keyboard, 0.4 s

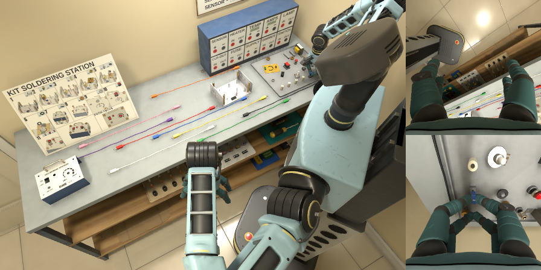R 490 929 949, 19 98 9, -46 0 89, 0, tips 19 -7 130, 19 9 131, -19 5 130, -19 -5 130. L -31 747 283, -1 100 0, -99 -1 14, 112, tips 19 66 131, 19 -66 131, -19 -66 131, -19 66 131. Base. Camera 963, -4 84 54, 100 5 0

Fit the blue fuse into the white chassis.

R> a33 r33 s11
